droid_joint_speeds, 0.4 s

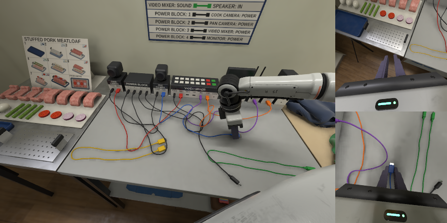R joints 88 68 -106 109 -103 96 163, 357 -432 22, -20 -34 -92, -86 51 0, 19. L joints 91 86 -84 129 -106 74 45, 452 360 166, 50 0 -87, 0 -100 0, 20. Torso joints 393. Base. Head -22 45. Camera 146 -30 504, 66 -26 -71, -37 -93 0

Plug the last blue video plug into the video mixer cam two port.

[0.23, -0.01, 0.20, 0.07, 0.22, 0.36, -0.01, 1.00, 0.00, 0.00, 0.00, 0.00, 0.00, 0.00, 0.00, 0.85, 0.000, 0.000, 0.000, 0.000, 0.00, 0.00]
